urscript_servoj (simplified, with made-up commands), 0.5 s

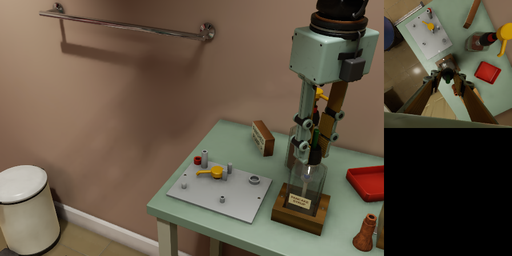R joints -40 59 55 0 66 -101, 820 655 174, 0 0 -100, 63 77 0, 39. Torso joints 164. Camera 872 -13 600, -37 77 -52, 90 43 0
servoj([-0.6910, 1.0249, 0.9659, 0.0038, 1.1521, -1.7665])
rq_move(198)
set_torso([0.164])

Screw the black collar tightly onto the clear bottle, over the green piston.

servoj([-0.6911, 1.0220, 0.9728, 0.0040, 1.1443, -1.0169])
rq_move(212)
